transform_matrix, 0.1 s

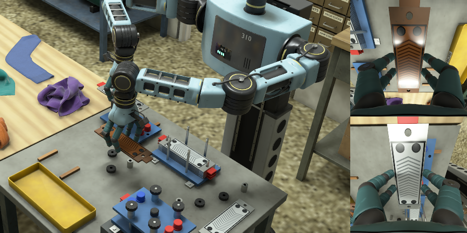R 371 -239 138, 0 1 -100, -100 0 0, 53, tips 19 -35 131, 19 35 131, -19 35 131, -19 -35 131. L 526 -68 136, 0 0 -100, 100 0 0, 53, tips 18 35 131, 19 -34 131, -19 -34 131, -19 35 131. Base. Camera 1392 829 1125, -63 -52 -58, -68 73 9
right matrix: 0.002 -1.000 0.000 0.371 -1.000 -0.002 0.005 -0.239 -0.005 0.000 -1.000 0.138; gripper: 0.053; thumb: 0.019 -0.035 0.131; index: 0.019 0.035 0.131; middle: -0.019 0.035 0.131; ring: -0.019 -0.035 0.131
left matrix: -0.002 1.000 0.000 0.526 1.000 0.002 -0.001 -0.068 -0.001 0.000 -1.000 0.136; gripper: 0.053; thumb: 0.018 0.035 0.131; index: 0.019 -0.034 0.131; middle: -0.019 -0.034 0.131; ring: -0.019 0.035 0.131
base: 0.000 0.000 0.000

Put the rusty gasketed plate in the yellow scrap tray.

right matrix: 0.001 -1.000 0.000 0.372 -1.000 -0.001 0.006 -0.239 -0.006 0.000 -1.000 0.138; gripper: 0.038; thumb: 0.019 -0.027 0.129; index: 0.019 0.021 0.129; middle: -0.019 0.021 0.129; ring: -0.019 -0.020 0.129
left matrix: -0.002 1.000 0.000 0.527 1.000 0.002 -0.001 -0.068 -0.001 0.000 -1.000 0.136; gripper: 0.038; thumb: 0.018 0.026 0.130; index: 0.019 -0.020 0.129; middle: -0.019 -0.020 0.129; ring: -0.019 0.020 0.129
base: 0.041 -0.009 0.000
